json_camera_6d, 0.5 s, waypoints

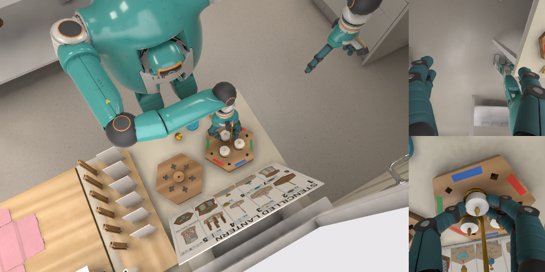R 75 -5 1062, 8 50 86, 97 -23 5, 27, tips 0 -23 145, 12 21 146, -12 20 146. L 385 -239 915, 3 36 93, -88 45 -14, 126, tips 0 75 145, 12 -74 147, -12 -74 147. Base. Camera 1885, -3 -36 -93
{"right": {"position": [0.075, -0.005, 1.062], "rotation": [-0.225, -0.836, 0.501, 0.971, -0.234, 0.047], "gripper": 0.027, "thumb": [0.000, -0.023, 0.145], "index": [0.012, 0.021, 0.146], "middle": [-0.012, 0.020, 0.146]}, "left": {"position": [0.385, -0.239, 0.915], "rotation": [0.472, 0.817, -0.331, -0.881, 0.451, -0.144], "gripper": 0.126, "thumb": [0.000, 0.075, 0.145], "index": [0.012, -0.074, 0.147], "middle": [-0.012, -0.074, 0.147]}, "base": [0.000, 0.000, 0.000]}

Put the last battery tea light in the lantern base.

{"right": {"position": [0.075, -0.003, 1.066], "rotation": [-0.225, -0.836, 0.501, 0.971, -0.233, 0.047], "gripper": 0.012, "thumb": [0.000, -0.009, 0.140], "index": [0.012, 0.010, 0.143], "middle": [-0.012, 0.007, 0.142]}, "left": {"position": [0.385, -0.238, 0.916], "rotation": [0.473, 0.817, -0.330, -0.881, 0.451, -0.144], "gripper": 0.126, "thumb": [0.000, 0.075, 0.145], "index": [0.012, -0.074, 0.147], "middle": [-0.012, -0.074, 0.147]}, "base": [0.000, 0.000, 0.000]}
